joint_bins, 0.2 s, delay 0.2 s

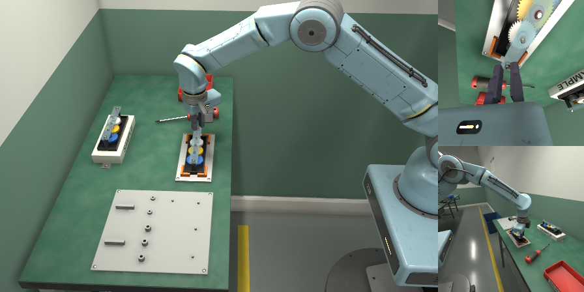R joints 16 51 -3 74 -14 64 14, 658 -193 61, 0 0 -100, 78 63 0, 14. Torso joints 439. Base. Camera 555 698 741, 3 -76 -65, -100 -4 0

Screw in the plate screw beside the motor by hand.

140 129 149 129 107 130 51 49 128 128 128 128
